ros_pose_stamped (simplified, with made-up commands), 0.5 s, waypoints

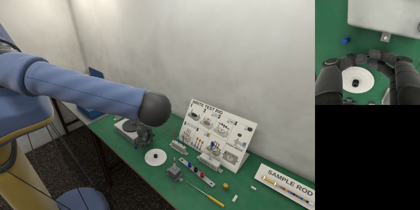R 597 -276 820, 0 -1 -100, 97 26 -1, 2, tips 0 -13 158, 15 12 160, -15 10 160. Base. Camera 183 -1046 1653, 48 70 -52, 80 -59 -5
pose: {position: {x: 0.5971, y: -0.2759, z: 0.8204}, orientation: {x: 0.609, y: 0.793, z: -0.004, w: 0.000}}
gripper: {position: 0.0018}
thumb: {thumb_x: 0.0000, thumb_y: -0.0134, thumb_z: 0.1584}
index: {index_x: 0.0152, index_y: 0.0122, index_z: 0.1601}
middle: {middle_x: -0.0152, middle_y: 0.0096, middle_z: 0.1599}
base: {forward: 0.0000, left: 0.0000, turn_left: 0.000}

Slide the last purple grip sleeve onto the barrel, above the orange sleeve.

pose: {position: {x: 0.5981, y: -0.3133, z: 0.9086}, orientation: {x: 0.515, y: 0.857, z: -0.004, w: -0.004}}
gripper: {position: 0.0005}
thumb: {thumb_x: 0.0000, thumb_y: -0.0127, thumb_z: 0.1579}
index: {index_x: 0.0152, index_y: 0.0110, index_z: 0.1597}
middle: {middle_x: -0.0152, middle_y: 0.0094, middle_z: 0.1600}
